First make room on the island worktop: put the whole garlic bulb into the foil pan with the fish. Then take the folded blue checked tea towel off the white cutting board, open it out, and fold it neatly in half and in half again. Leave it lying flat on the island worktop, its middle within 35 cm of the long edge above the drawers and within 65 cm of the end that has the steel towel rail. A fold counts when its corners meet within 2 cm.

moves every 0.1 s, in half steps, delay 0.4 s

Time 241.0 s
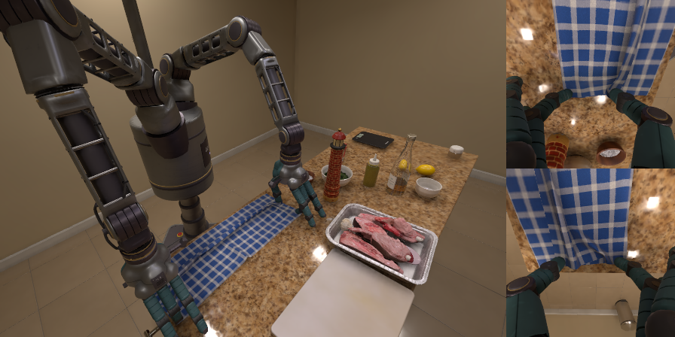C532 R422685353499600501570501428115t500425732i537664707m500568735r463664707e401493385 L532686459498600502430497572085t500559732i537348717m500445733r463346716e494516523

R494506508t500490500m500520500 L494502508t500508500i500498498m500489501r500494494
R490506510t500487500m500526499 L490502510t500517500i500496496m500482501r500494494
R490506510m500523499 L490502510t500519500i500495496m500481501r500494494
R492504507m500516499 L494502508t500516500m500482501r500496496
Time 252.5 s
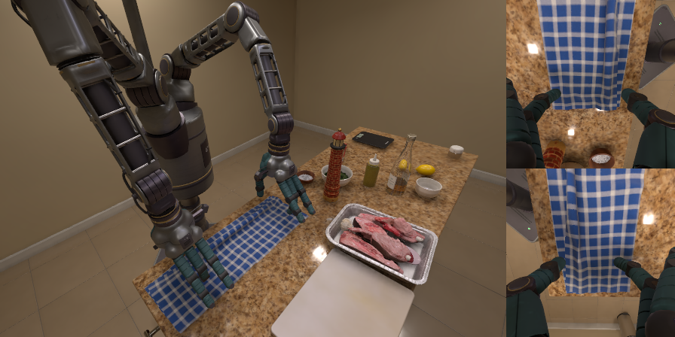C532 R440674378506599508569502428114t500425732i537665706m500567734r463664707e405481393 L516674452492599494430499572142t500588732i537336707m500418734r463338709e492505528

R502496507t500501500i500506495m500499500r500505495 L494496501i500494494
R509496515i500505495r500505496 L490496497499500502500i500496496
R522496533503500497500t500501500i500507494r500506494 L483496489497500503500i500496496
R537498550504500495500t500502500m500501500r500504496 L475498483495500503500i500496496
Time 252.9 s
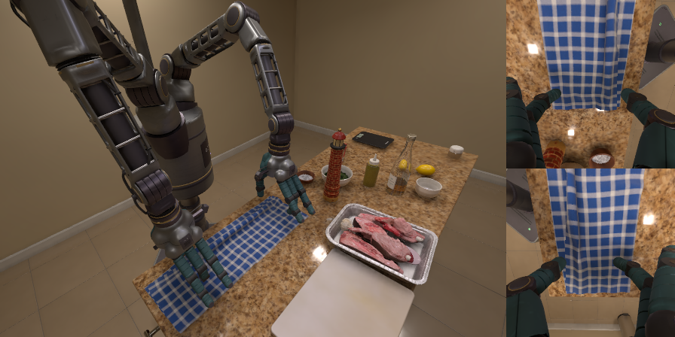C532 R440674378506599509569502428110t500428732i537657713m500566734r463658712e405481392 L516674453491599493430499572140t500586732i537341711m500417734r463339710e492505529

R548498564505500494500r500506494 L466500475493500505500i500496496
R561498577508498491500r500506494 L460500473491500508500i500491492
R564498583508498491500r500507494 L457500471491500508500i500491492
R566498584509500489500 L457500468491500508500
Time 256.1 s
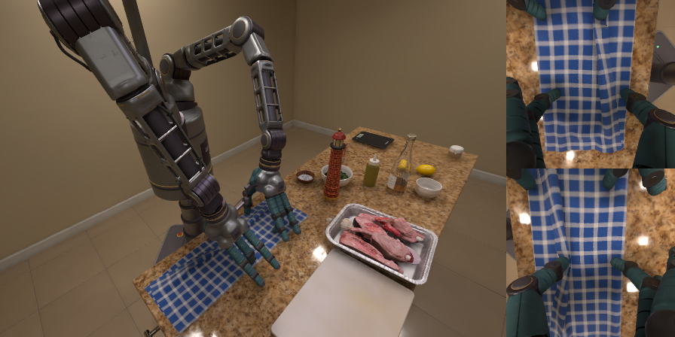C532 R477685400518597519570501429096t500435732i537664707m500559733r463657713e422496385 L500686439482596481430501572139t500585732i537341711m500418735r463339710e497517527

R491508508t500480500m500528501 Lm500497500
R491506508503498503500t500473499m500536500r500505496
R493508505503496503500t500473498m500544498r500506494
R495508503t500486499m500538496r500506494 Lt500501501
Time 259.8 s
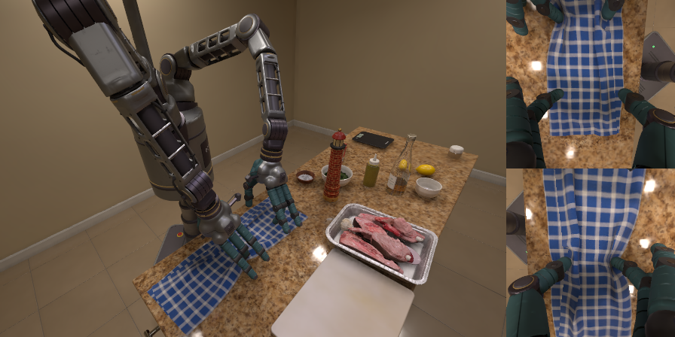C532 R471683403517597520574501433086t500443731i537639726m500557735r463644723e420494386 L502675440481597482431500572123t500578732i537342712m500426734r463341711e502516538

R474494484497486500500t500490501i500511490r500511491 L516494487t500498500m500501500
R493498497500496500500 Lt500495500i500496496m500510499r500497497
Ri500505495 L499498504498500499500t500498500i500494494m500501500r500495495
Rm500501500 L498496506t500495500r500495495
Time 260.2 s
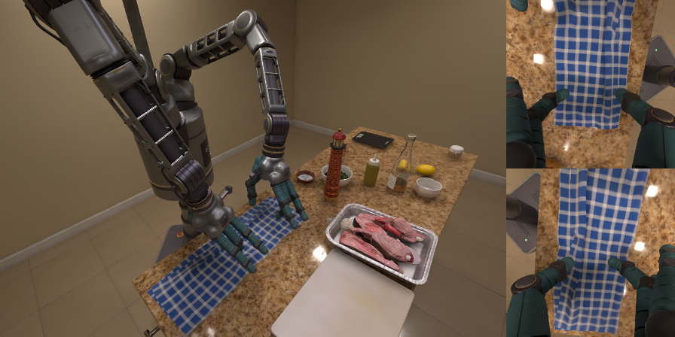C532 R466674399515597518581498441077t500447731i537653716m500553734r463653715e412485390 L506671439484597482425500566107t500572732i537342712m500437734r463341711e500512537

Lt500499500m500499500
R496496502 L497496500498500499500t500493500i500496497m500511499r500498498
Lt500497500i500493494m500499500r500494495
hold
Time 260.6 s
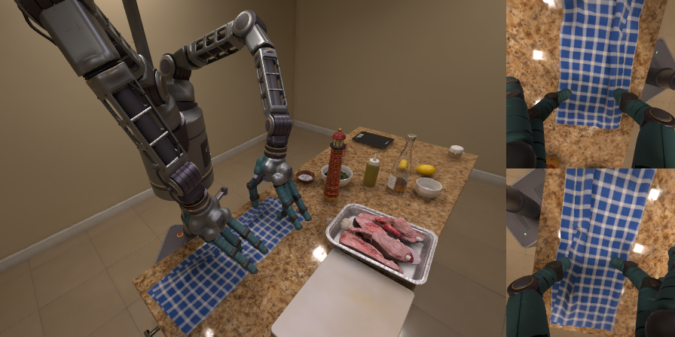C532 R463674397514597518585498447094t500437732i537663707m500559734r463664706e409485390 L508671437485598483422499562097t500568732i537343713m500442734r463342712e499513535

Li500496496r500494494
R490494497498494499500 L504494498501496498500r500496496
R477492487496486499500 L512492492501490498500r500496496
R465490477491478498500 L521490483503484497500r500496496
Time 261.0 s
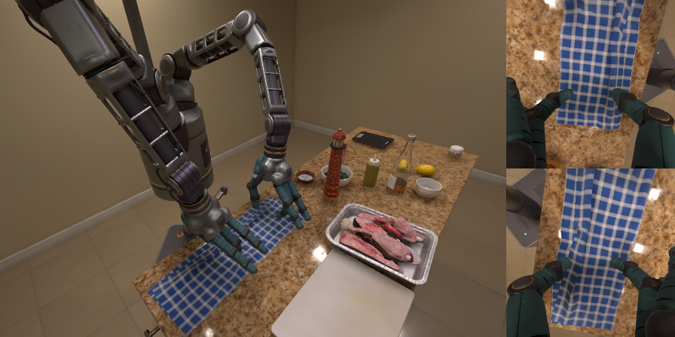C532 R463674397514597518585498447094t500437732i537664707m500560734r463664706e410485390 L508670437486597483422500562090t500563732i537338709m500445734r463341712e499512535

R455488469490472497500 L529490480504478495500r500496496
R449488467488468498500 L534488476502476494500r500496496
R448488466490466500500 L536488475503476493500r500496496
R449488467490468500500 L536488475503476493500
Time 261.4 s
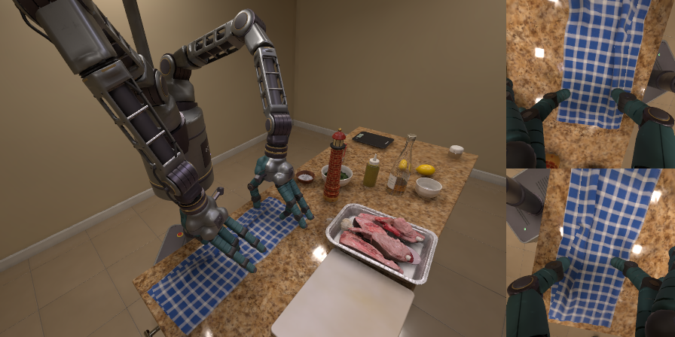C532 R460673395513598517588496453094t500437732i537664707m500560734r463664706e408485390 L510670436487598483418500558095t500563732i537336707m500440734r463340711e499512534

R451488468490468500500 L531488474502474494500r500496496
R458490479492468501500 L525490472502472494500r500496496
R474492494492468501500 L517492470502472494500r500496496
R490496510490468502500 L502494466504470498500r500492493
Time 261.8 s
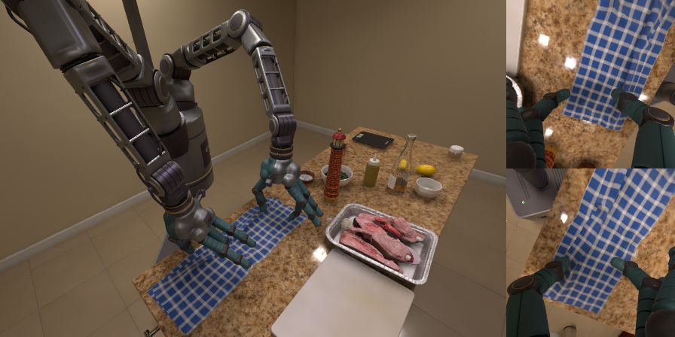C532 R449671387511599512597492477094t500437732i537664707m500560734r463664706e401482392 L518669430493599485409500542095t500563732i537336707m500440734r463342713e495512527

R504498527490468502500 L490496464506468499500r500491492
R517498539490468502500 L483498461506468499500
R519498543490470502500e570492512 L479498460507468501500r500494494
R521498545492470504500e565496511 L477498461507468501500r500494494
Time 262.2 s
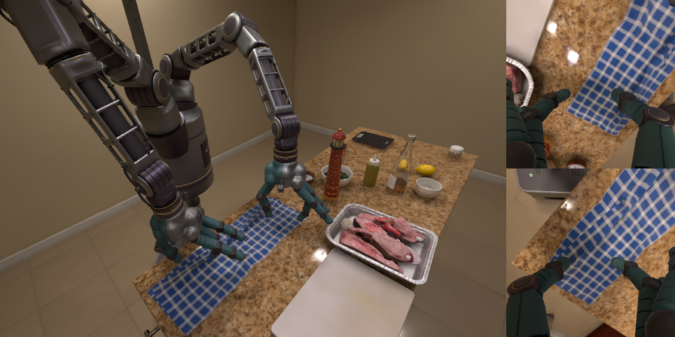C532 R442670383509599509600491502094t500437732i537664706m500560734r463664706e396480393 L524667424498599487402501522095t500563732i537336707m500440734r463345715e490513519

R521500545493468505500e564498510 L476500463507468501500r500494494
R522500546495468503500e555502508 L477500461504468501500
R521500548493468502500e543506504 L479498460506468499500
R519502546493468502500e531512497 L477498461506468499500
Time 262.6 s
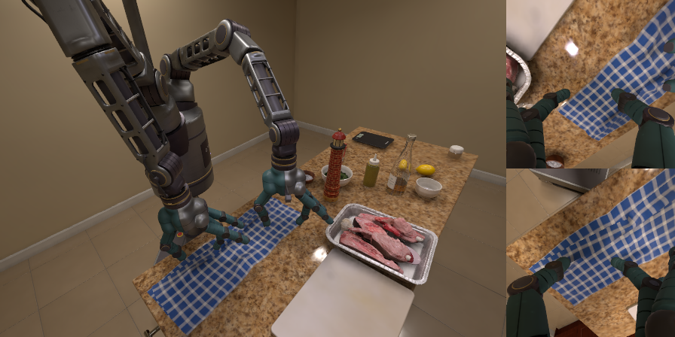C532 R445671391507600504596492526094t500437732i537664706m500560734r463664706e408477396 L521668415498600492400498496095t500563732i537336707m500440734r463341711e483518508

R519504546493468502500 L473500460506468499500
R522506546495470503500 L467504461506468499500
R527506543496474502500 L459508459504468498500
R531506541497478500500 L447512457501468496500
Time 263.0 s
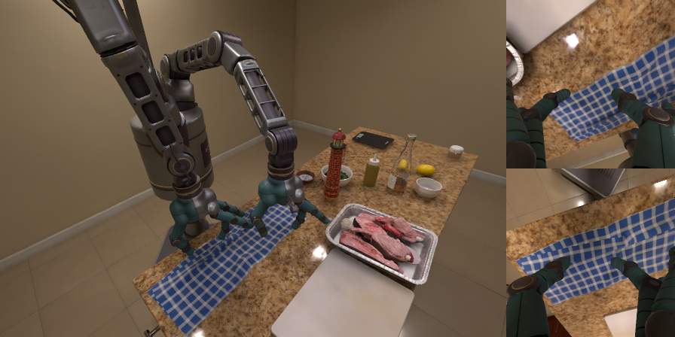C532 R450671400505600501587496549094t500437732i537664706m500560734r463664706e419475399 L517668406498600498404497471095t500563732i537336707m500440734r463341711e475526498

R534508535497482500500 L434516457498468496500
R535510530498484499500 L429518461498470496500
R534510525498488499500 L434518465495474496500
R528506520500492497500 L446514472495480496500
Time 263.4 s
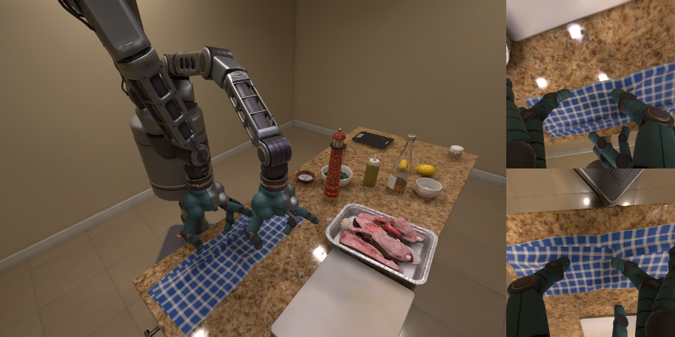C532 R455672407503600498576499565094t500437732i537664706m500560734r463664706e423478398 L511670399497600502413498450095t500563732i537336706m500440734r463341711e467536489

R517502514500494497500 L464506484497488497500
R507500511 L481502495497494500500
hold
R499496502 L497496503
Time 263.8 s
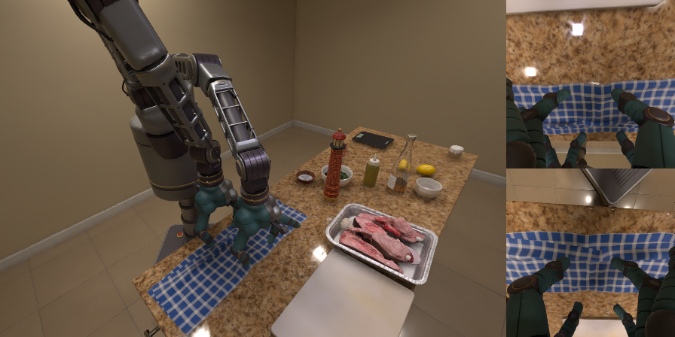C532 R464675414503600496567501574094t500437732i537664706m500560734r463664706e430483396 L496675389500600501429500430095t500563732i537336706m500440734r463341711e457540483

hold
hold
R496500505 L497500503
R495508506 L496508505
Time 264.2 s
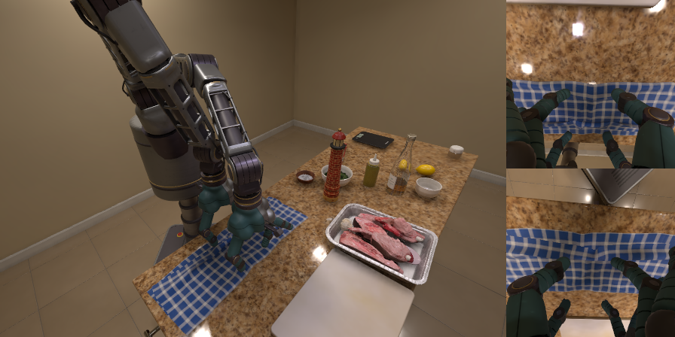C532 R465676415504600496566501576094t500437732i537664706m500560734r463664706e431485396 L493676387500600500432500426095t500563732i537336706m500440734r463341711e454540481

R494518508500502500500 L492522509500502500500
R491530508 L490534512
R492530507500502500500 L490536510498502499500
R496524505 L495528506498502499500
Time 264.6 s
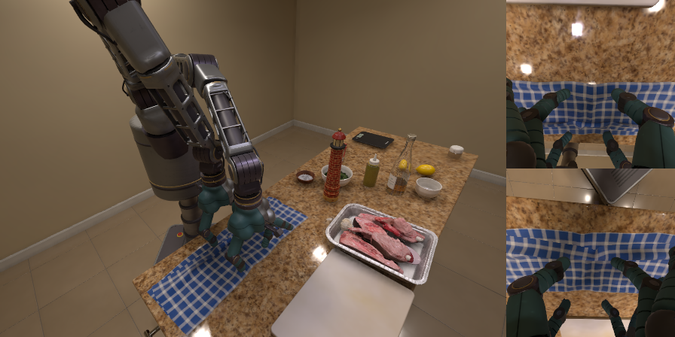C532 R465676415504600496566500575094t500437732i537664706m500560734r463664706e431485395 L492677387500600500432500427095t500563732i537336706m500440734r463341711e454540481

R497516503 L496516505
R497512503 L498510506
R499506502 L496506505
hold
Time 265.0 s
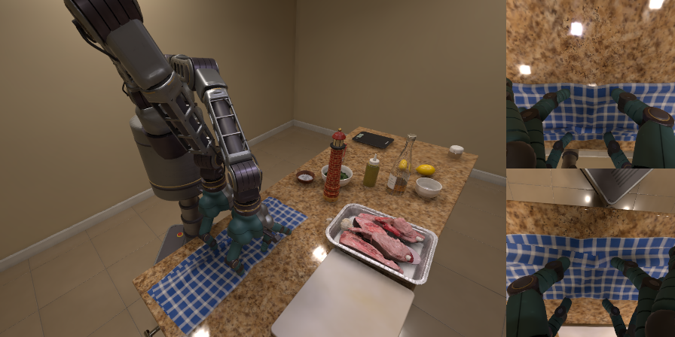C532 R464683416503600496567501574094t500437732i537664706m500560734r463664706e431492391 L491684388500600500431500428095t500563732i537336706m500440734r463341711e454543481

Rm500501501
hold
Rm500502501 Lm500500501
R496502502 L497504503
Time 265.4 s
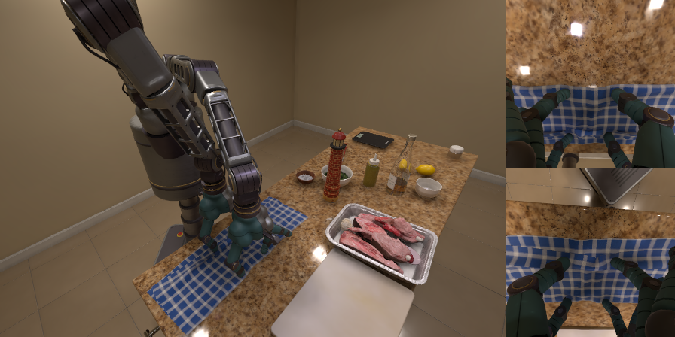C532 R464685416504600497567500574094t500437732i537664706m500559734r463664706e431495389 L491686388500600499431500428095t500563732i537336706m500440734r463341711e454545480

R495502503t500499500m500502502 L497506503
R492502507 L496508505
R490502510500500503500
R486504514502500504500m500502501
R482504516503500505500
R479504519503500505500
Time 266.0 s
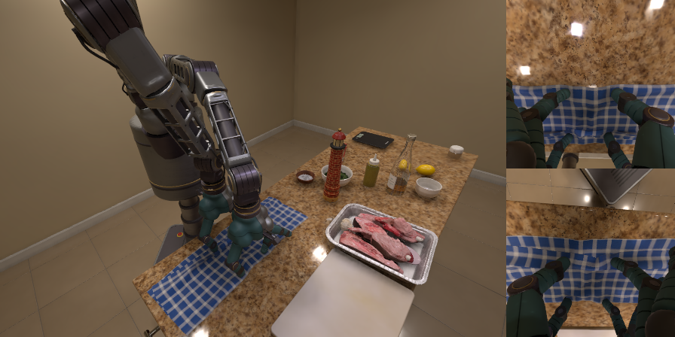C532 R464685416504600497567500574094t500437732i537664706m500560734r463664706e431495388 L491686388500600500431500428095t500563732i537336706m500440734r463341711e454545480

R478504521502500507500
R477504522502500507500 Lt500499500
R478504521503500505500 Lm500499501
R479504519503500505500
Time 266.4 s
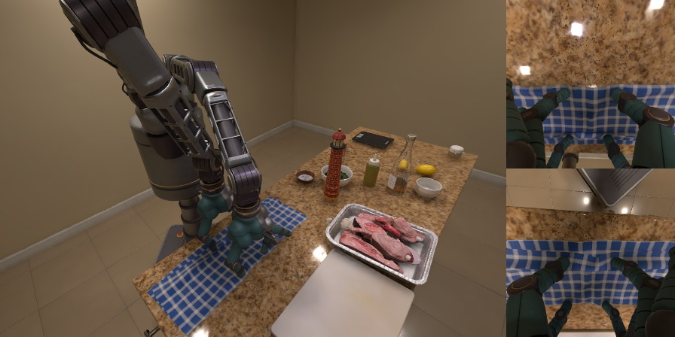C532 R462685418503600499567499574095t500437732i537664706m500560735r463664706e431495389 L491686388500600500431500428095t500563732i537336706m500440734r463341711e454545480

R481504518
R485504516502500504500m500501500 Lt500500501
R487504513t500501500
R488506511 L499508502500500500500
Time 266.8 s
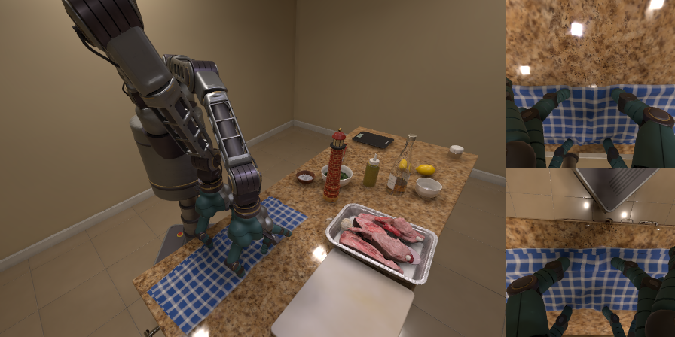C532 R459685421500600501568499574096t500437732i537664706m500561735r463664706e431495389 L491686388500600500431500428095t500563732i537336706m500440734r463341711e454545480

hold
hold
R492504507t500500501m500502500 Lm500500501
R489504504t500494500m500507500 L499508504
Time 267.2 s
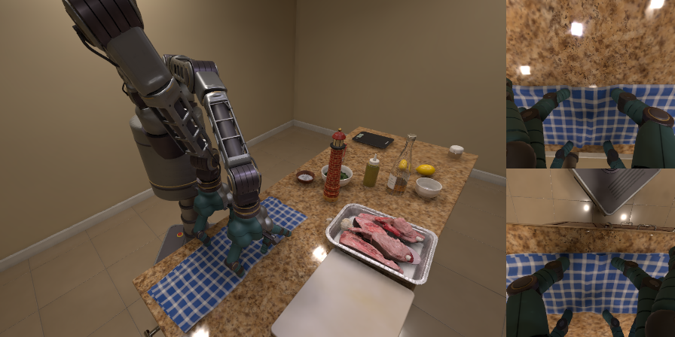C532 R457685423499600502568499574096t500437732i537664706m500561735r463664706e432495389 L491686388500600500431500428095t500563732i537336706m500439734r463341711e454545480

R487504503t500493500 Lt500501500
R487504500t500492501m500507501
R487504500t500493501m500506501
Rm500505501
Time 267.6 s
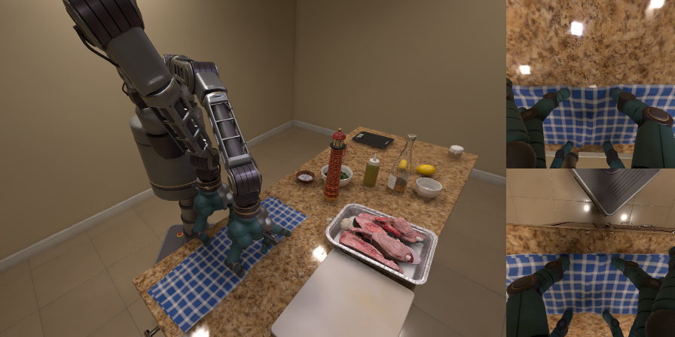C532 R457685423499600502568500574097t500437732i537664706m500562734r463664706e432495389 L491686388500600500431500428095t500562732i537336706m500439735r463341711e454546480

R492502504t500495500 L499506502
R493494505 L499494502
R493482505t500498499m500501500 L497482503
R496468505t500502500i500498502m500498500r500497502 L497468503
